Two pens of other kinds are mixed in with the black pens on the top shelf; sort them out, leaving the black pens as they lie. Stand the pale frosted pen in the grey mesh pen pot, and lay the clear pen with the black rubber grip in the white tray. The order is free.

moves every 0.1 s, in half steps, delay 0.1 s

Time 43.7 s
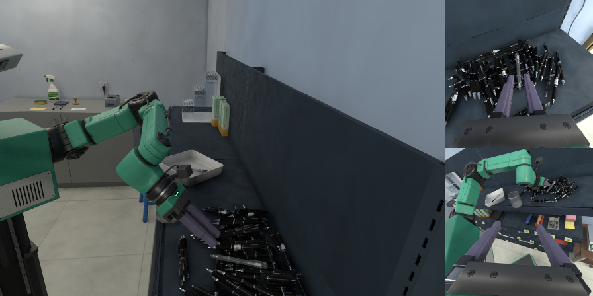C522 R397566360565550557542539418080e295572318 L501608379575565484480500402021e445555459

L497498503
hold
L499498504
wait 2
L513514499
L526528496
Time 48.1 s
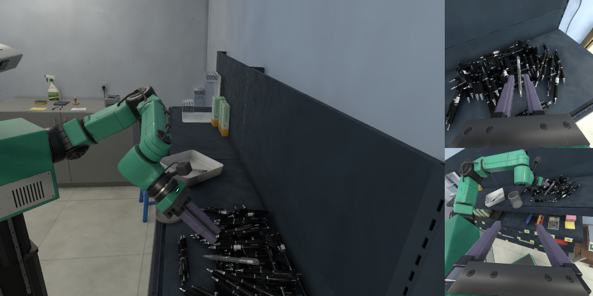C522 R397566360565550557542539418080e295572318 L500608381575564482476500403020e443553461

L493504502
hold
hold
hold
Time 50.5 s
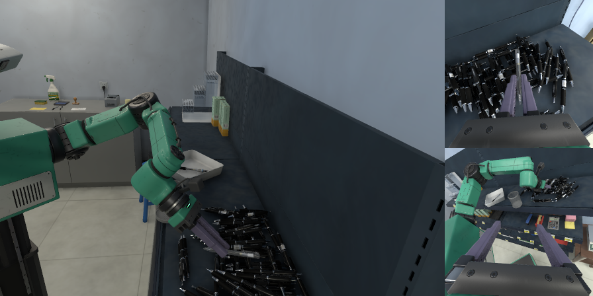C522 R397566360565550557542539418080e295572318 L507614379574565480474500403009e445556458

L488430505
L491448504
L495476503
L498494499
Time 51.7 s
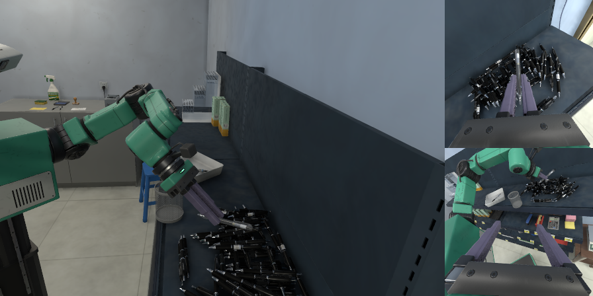C522 R397566360565550557542539418080e295572318 L501596383570569479457516411009e441551465

L471452534542542505500
L471454532543542503500e492496514
L471456534543542503500e494496509
L470460536542542505500
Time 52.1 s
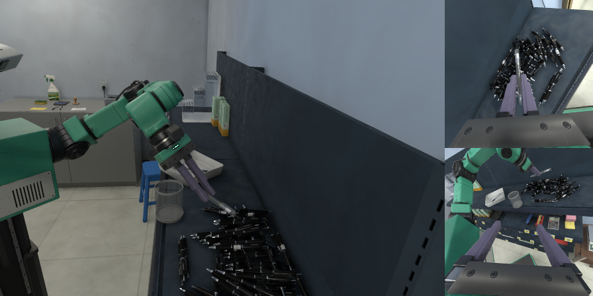C522 R397566360565550557542539418080e295572318 L495586390561576481432539438009e439550470

L471462538542540505500
L470464538543540503500
L469468539543542503500
L469474539542542505500
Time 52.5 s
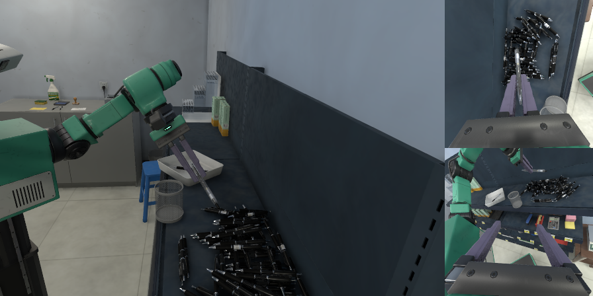C522 R397566360565550557542539418080e295572318 L489578398555583487417551476009e437547472

L469478541542540505500
L469482541543540503500
L469486541543542503500e495496503
L469490541542542505500e497500505
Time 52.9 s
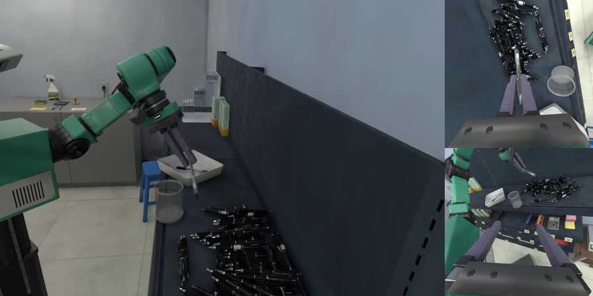C522 R397566360565550557542539418080e295572318 L483573407550586497416550520009e434545474

L468492543542540505500
L468496545543540503500e482486512
L468500543543542503500e473478516
L468502543542542505500e467474516
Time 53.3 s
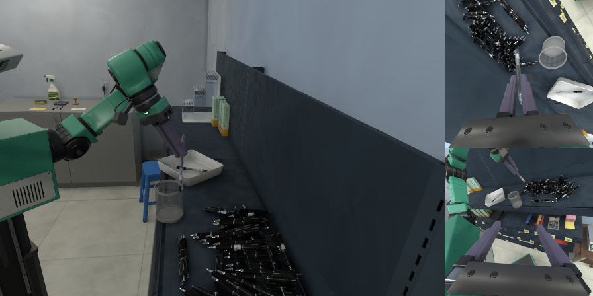C522 R397566360565550557542539418080e295572318 L476572416550586509427536559009e432544476

L468502543542540505500e462476517
L470500544540538504500e464480518
L473500540538536504500e466482518
L477502531530528504500e472486513
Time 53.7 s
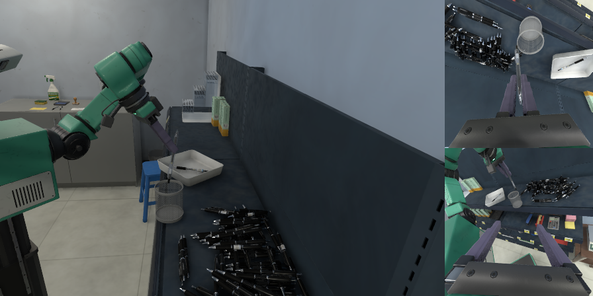C522 R397566360565550557542539418080e295572318 L470573425552583519449512585009e424540481

L484502521520518503500e483494508
L493500511510510501500
L497498503
hold
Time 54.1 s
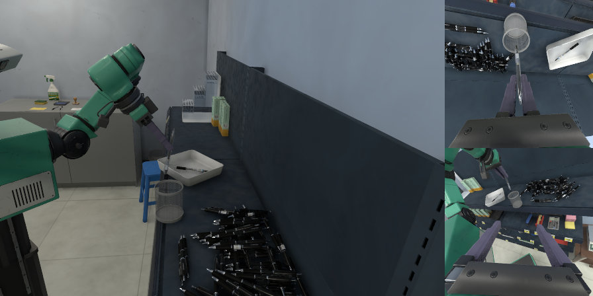C522 R397566360565550557542539418080e295572318 L468574428554581523461500592009e420538483

hold
hold
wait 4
L496522501
L496546501
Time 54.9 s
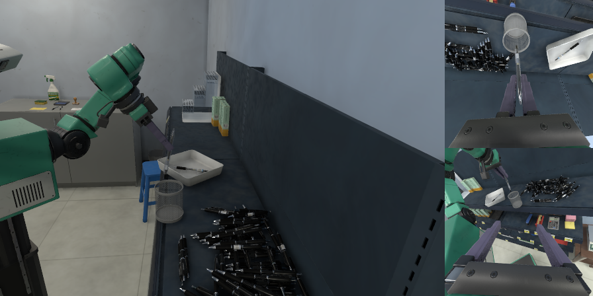C522 R397566360565550557542539418080e295572318 L468573428554581523460500592009e420538483

L498564501
L498574501499500502500
L496578501
L496574501
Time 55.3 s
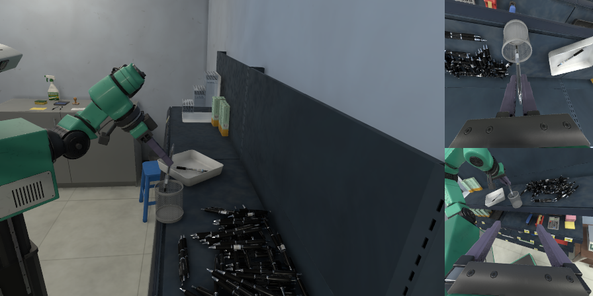C522 R397566360565550557542539418080e295572318 L467587428554581524460500592009e423542485

L494560500
L494546500
L496532501
L498522501
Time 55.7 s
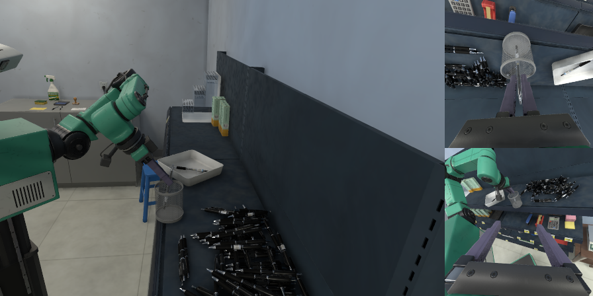C522 R397566360565550557542539418080e295572318 L467600428554581524460500592009e426544485

L498510501
L498502501500500500515
hold
hold
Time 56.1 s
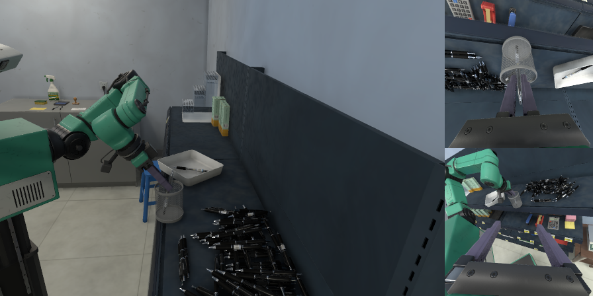C522 R397566360565550557542539418080e295572318 L466604428553581524460500592009e426545484

hold
hold
hold
hold
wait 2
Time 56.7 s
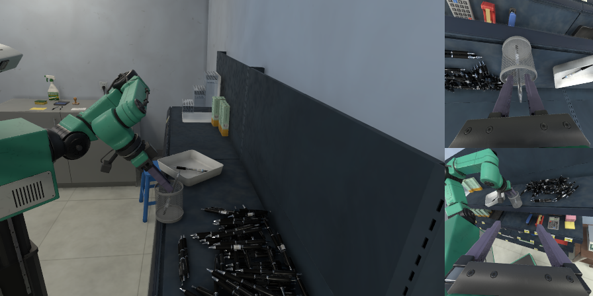C522 R397566360565550557542539418080e295572318 L466604428553581524460499592024e426545484

hold
hold
hold
L492478498
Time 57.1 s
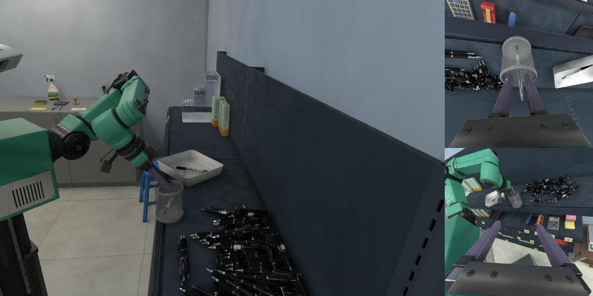C522 R397566360565550557542539418080e295572318 L466603428553581524460499592024e426545484

L483458495498500499500
L477446492
L475440491500500500515
L477430492
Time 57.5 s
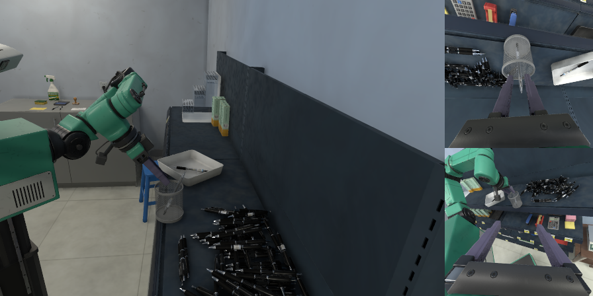C522 R397566360565550557542539418080e295572318 L464596426554581523460500592024e424542484

L479424494500500500540e484480492
L483418495500500500536e484480490
L485416496500500500519
L486428496
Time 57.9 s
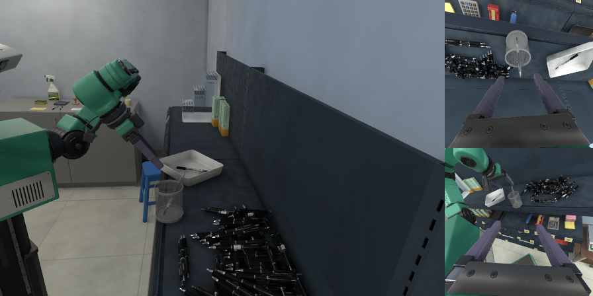C522 R397566360565550557542539418080e295572318 L459580425554581523461500592066e420538483

L490446499
L494472500
L498492501
hold
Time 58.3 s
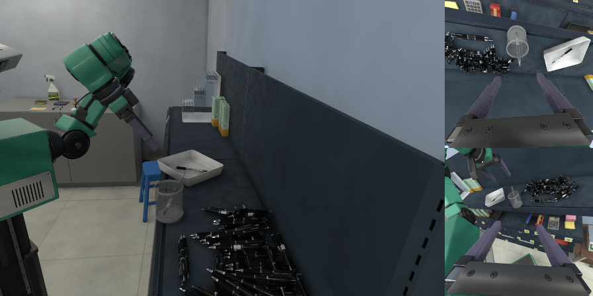C522 R397566360565550557542539418080e295572318 L457568424554581522461501592080e417534480

hold
hold
hold
hold
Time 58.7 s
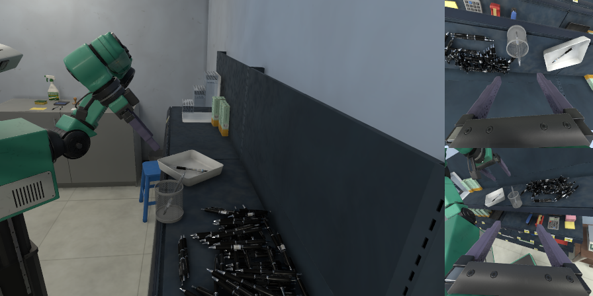C522 R397566360565550557542539418080e295572318 L457568424554581523461500592080e417534480

hold
hold
hold
hold
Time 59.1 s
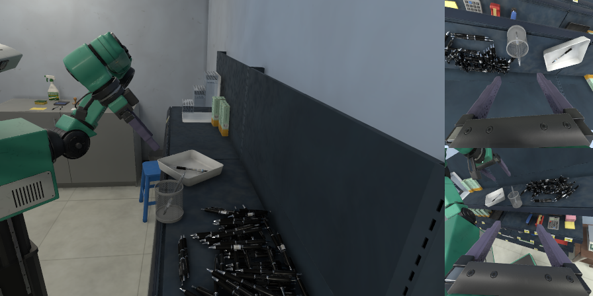C522 R397566360565550557542539418080e295572318 L457568424554581523461500592080e417534480

hold
hold
hold
hold
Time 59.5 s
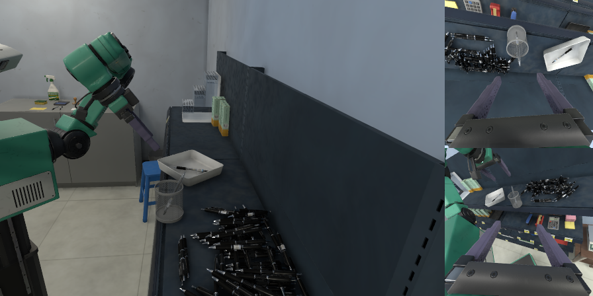C522 R397566360565550557542539418080e295572318 L457568424554581523461500592080e417534480

done
